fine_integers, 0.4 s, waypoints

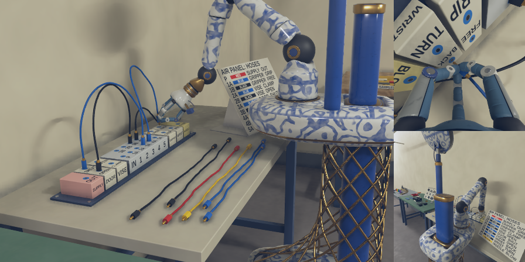R 585 15 89, 71 24 -67, 63 21 75, 4, tips 0 -7 143, 11 2 144, -11 2 144. Base. Camera -44 1639 530, 27 -92 -27, -96 -28 -3
58532,1518,8946,14637,20309,9122,357,0,-720,14284,1082,205,14382,-1101,169,14390,0,0,0

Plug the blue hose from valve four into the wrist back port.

58664,1610,8132,14603,20280,9139,796,0,612,13426,-1230,-693,12766,1293,-723,12690,-16,-8,0
